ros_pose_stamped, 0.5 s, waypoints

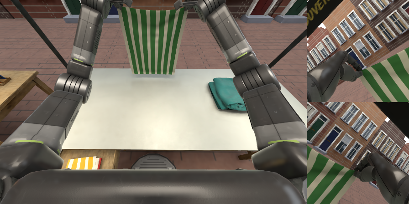R 752 -163 1308, 76 4 -65, 65 4 76, 0, tips 16 42 125, 19 54 126, 2 48 126, -12 47 121, -28 50 109. L 754 165 1316, 76 -4 -65, -65 4 -76, 0, tips 15 -36 125, 20 -51 126, 9 -51 127, -13 -47 121, -27 -49 109. Base. Head 0 54. Camera 70 0 1446, 58 0 -81, 0 -100 0
right_pose: {position: {x: 0.7523, y: -0.1632, z: 1.3083}, orientation: {x: 0.623, y: 0.660, z: 0.304, w: 0.290}}
right_gripper: {position: 0.0000}
right_thumb: {thumb_x: 0.0155, thumb_y: 0.0416, thumb_z: 0.1248}
right_index: {index_x: 0.0194, index_y: 0.0538, index_z: 0.1261}
right_middle: {middle_x: 0.0021, middle_y: 0.0475, middle_z: 0.1256}
right_ring: {ring_x: -0.0122, ring_y: 0.0466, ring_z: 0.1214}
right_little: {little_x: -0.0281, little_y: 0.0496, little_z: 0.1087}
left_pose: {position: {x: 0.7543, y: 0.1647, z: 1.3161}, orientation: {x: -0.624, y: 0.659, z: -0.305, w: 0.290}}
left_gripper: {position: 0.0000}
left_thumb: {thumb_x: 0.0149, thumb_y: -0.0365, thumb_z: 0.1250}
left_index: {index_x: 0.0204, index_y: -0.0506, index_z: 0.1257}
left_middle: {middle_x: 0.0088, middle_y: -0.0512, middle_z: 0.1269}
left_ring: {ring_x: -0.0128, ring_y: -0.0468, ring_z: 0.1214}
left_little: {little_x: -0.0271, little_y: -0.0493, little_z: 0.1090}
base: {forward: 0.0000, left: 0.0000, turn_left: 0.000}
head: {pan: 0.001, tilt: 0.942}

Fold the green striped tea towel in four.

right_pose: {position: {x: 0.7524, y: -0.1633, z: 1.3082}, orientation: {x: 0.623, y: 0.660, z: 0.304, w: 0.289}}
right_thumb: {thumb_x: 0.0187, thumb_y: 0.0737, thumb_z: 0.1085}
right_index: {index_x: 0.0198, index_y: 0.0345, index_z: 0.1180}
right_middle: {middle_x: 0.0047, middle_y: 0.0381, middle_z: 0.1203}
right_little: {little_x: -0.0280, little_y: 0.0494, little_z: 0.1087}
left_pose: {position: {x: 0.7544, y: 0.1648, z: 1.3160}, orientation: {x: -0.624, y: 0.659, z: -0.305, w: 0.289}}
left_thumb: {thumb_x: 0.0188, thumb_y: -0.0713, thumb_z: 0.1084}
left_index: {index_x: 0.0192, index_y: -0.0307, index_z: 0.1164}
left_middle: {middle_x: 0.0053, middle_y: -0.0386, middle_z: 0.1199}
left_ring: {ring_x: -0.0128, ring_y: -0.0467, ring_z: 0.1214}
left_little: {little_x: -0.0272, little_y: -0.0495, little_z: 0.1090}
head: {pan: -0.001, tilt: 0.941}
